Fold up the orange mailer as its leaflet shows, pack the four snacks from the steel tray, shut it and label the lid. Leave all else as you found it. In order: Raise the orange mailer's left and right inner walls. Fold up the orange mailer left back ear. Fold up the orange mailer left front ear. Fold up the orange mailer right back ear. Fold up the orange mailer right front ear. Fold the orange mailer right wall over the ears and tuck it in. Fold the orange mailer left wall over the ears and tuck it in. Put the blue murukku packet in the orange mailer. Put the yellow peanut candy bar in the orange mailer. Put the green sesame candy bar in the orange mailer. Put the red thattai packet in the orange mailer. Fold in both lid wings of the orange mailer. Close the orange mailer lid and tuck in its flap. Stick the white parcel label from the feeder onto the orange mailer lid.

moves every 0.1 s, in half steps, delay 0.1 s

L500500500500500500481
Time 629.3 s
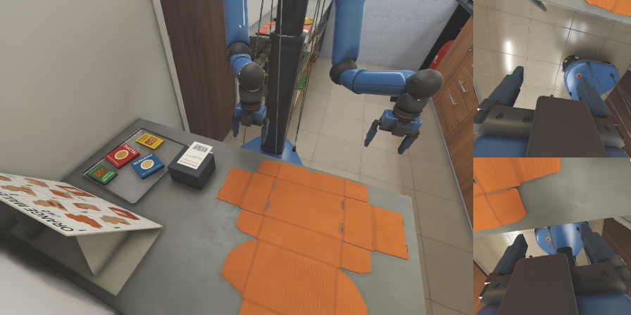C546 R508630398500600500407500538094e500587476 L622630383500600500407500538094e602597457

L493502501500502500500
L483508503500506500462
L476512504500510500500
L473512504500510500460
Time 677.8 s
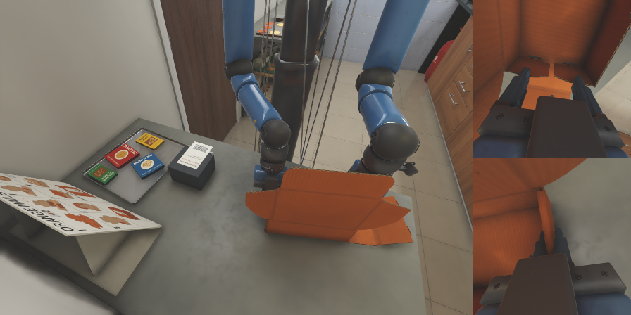C546 R519644333494590457401500513012e499583434 L575632329499600500512500599075e602581404

R496534499
R496542499
R496550499
R494558500504500499505
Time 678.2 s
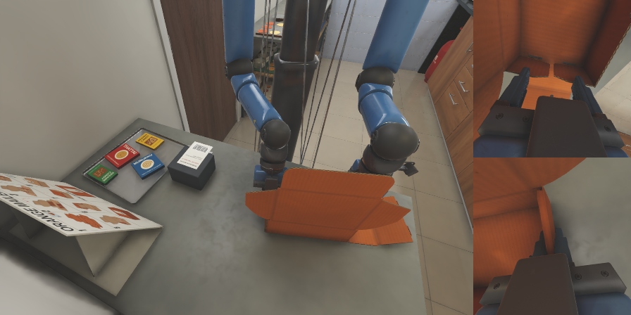C546 R519646333494590457401500514014e499583433 L575632329499600500512500599075e602581404

R496546499503500500505
R497544500
R496540499
hold
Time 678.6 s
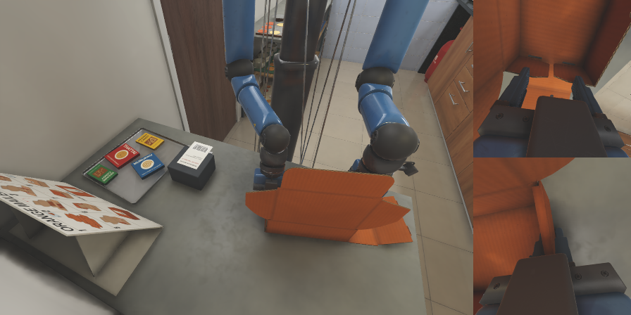C546 R519648333494591459401500514014e499583432 L575632330500600500512500599075e602581404

hold
hold
hold
R496526499 L518476499500482500493
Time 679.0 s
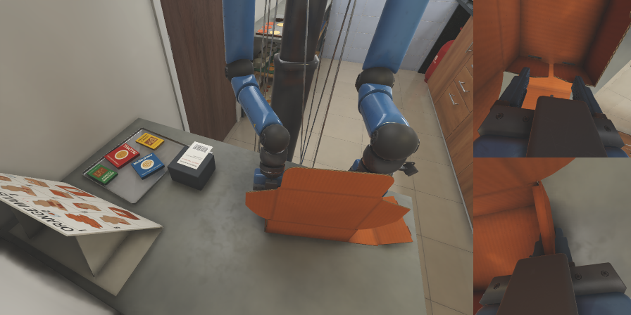C546 R519648333494591459401500514013e499583432 L575632330500600500512500599075e602581404

R496518499 L540444494500462500477
R496516499 L564454487500438500500
L583486487501418499461
L592502487501408499500
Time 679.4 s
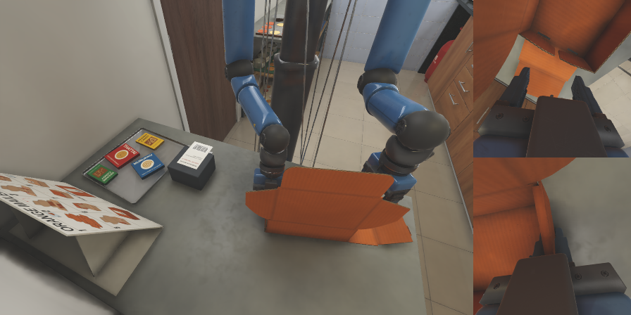C546 R519648333494591459401500514013e499583433 L589624328500600500468500595060e605582404

L592504484500408500460
L592510484500408500500
L590522486500408500469
L586548484501410499500
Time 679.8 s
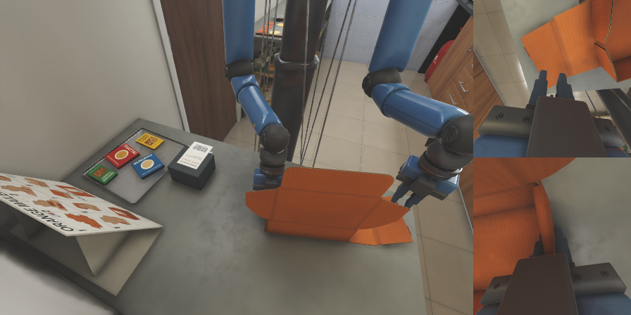C546 R519648333494591459401500514013e499583433 L609626325499600499414499551006e609582404

L576568486501418499500
L545550491500448497500
L514518497
L499502499499498499500
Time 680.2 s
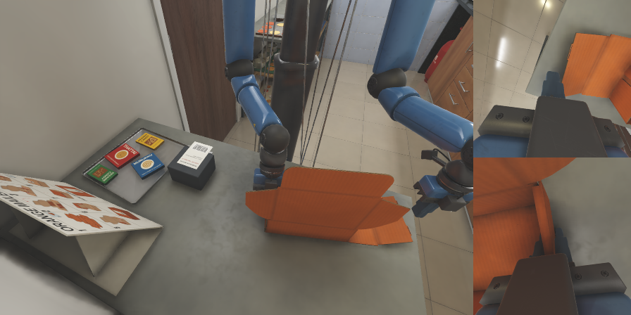C546 R519648333494591459401500514013e499583433 L620635324500600500401500513000e610581403

hold
L497510497
L499548493500502500500
L496578490500504500500
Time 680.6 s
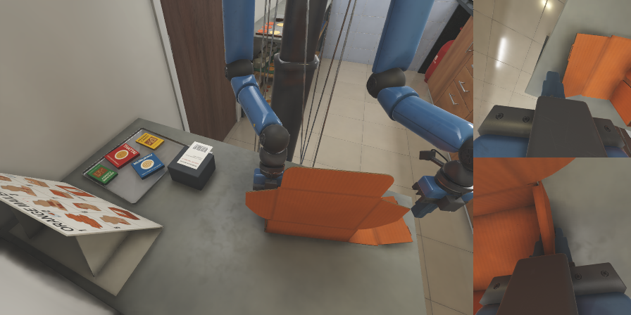C546 R519648333495591459401500514013e499583433 L620640324500600499401500513000e610581403

L482558496
L466518500501500504500
L460490503506500528500
L463476503509500554500
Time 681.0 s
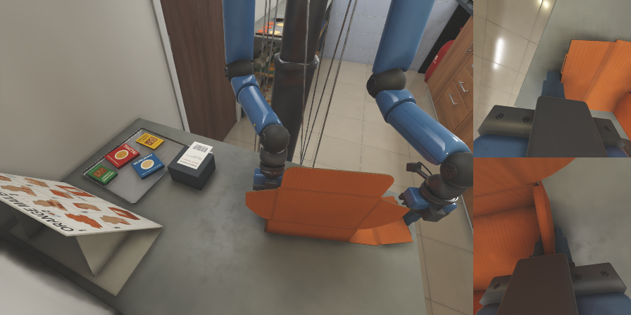C546 R519648333494591459401500514013e499583433 L615646324491600501401491514000e611581402

L462472504509500565500
L458470506510500564500
L458476503509500557500
L460490503507500547500
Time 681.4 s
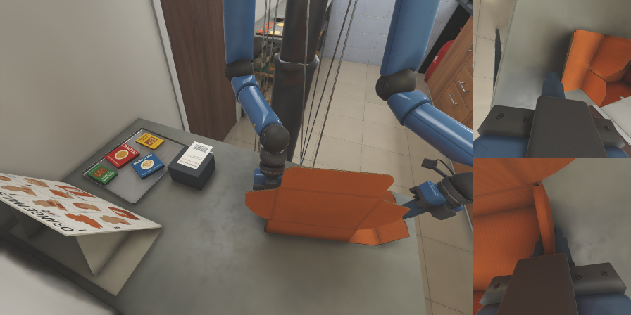C546 R519648333494591459401500514013e499583433 L606640325447585507416447512000e615580397

L469514503504500530500
L477536503503500514500
L482540501501502507500
L483528500
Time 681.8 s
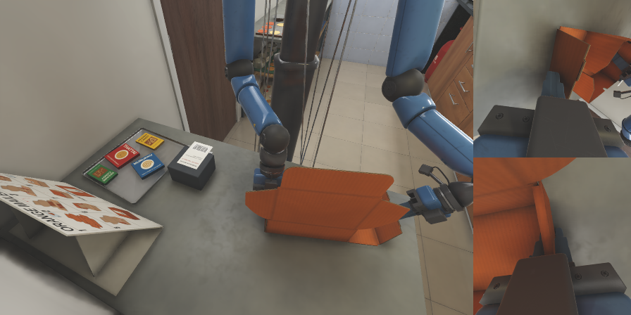C546 R519648333494591459401500514013e499583433 L601645325434575509426434511000e617578393

L482498501
L476468504501500499514
L463448506
L451444507500500503540
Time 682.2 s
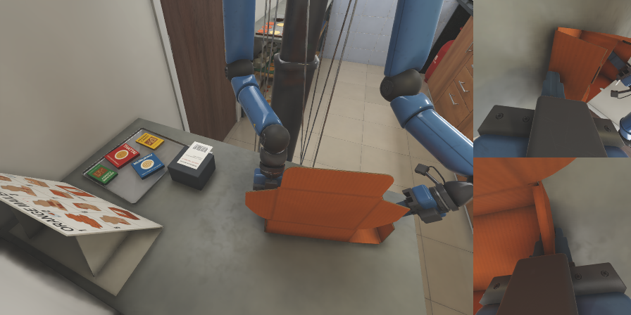C546 R519648333494591459401500514013e499583433 L596639326434575509426434511002e615580397

L438454509503500508500
L432466509503500511540
L431480510
L434490510
